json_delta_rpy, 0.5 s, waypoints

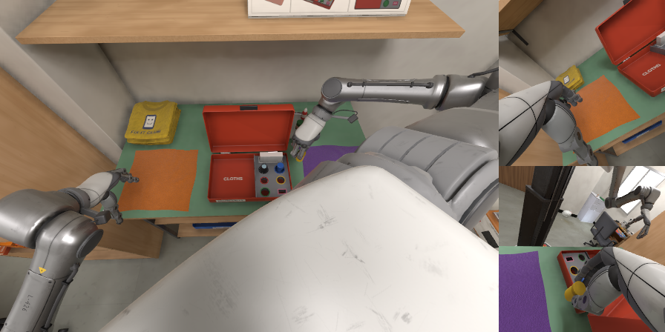R 292 -456 114, 1 2 -100, -4 100 2, 23, tips 15 28 134, 26 67 136, 7 67 135, -12 47 60. L 478 98 190, 0 0 -100, -81 59 0, 104, tips 9 10 133, 25 -112 135, 6 -113 135, -11 -113 131. Base. Head -40 60. Camera 104 -45 711, 39 -32 -86, -64 -77 0

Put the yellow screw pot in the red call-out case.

{"right": {"position": {"x": -6.5, "y": 95.5, "z": -28.2}, "rotation": {"roll": -0.7, "pitch": 0.5, "yaw": 8.6}, "grip": 0.07, "thumb": {"thumb_x": 1.0, "thumb_y": 14.0, "thumb_z": -4.0}, "index": {"index_x": -2.0, "index_y": -8.1, "index_z": -2.9}, "middle": {"middle_x": -1.0, "middle_y": -7.0, "middle_z": -3.0}, "ring": {"ring_x": 0.5, "ring_y": -0.7, "ring_z": 0.4}}, "left": {"position": {"x": -0.1, "y": -0.3, "z": 0.1}}}
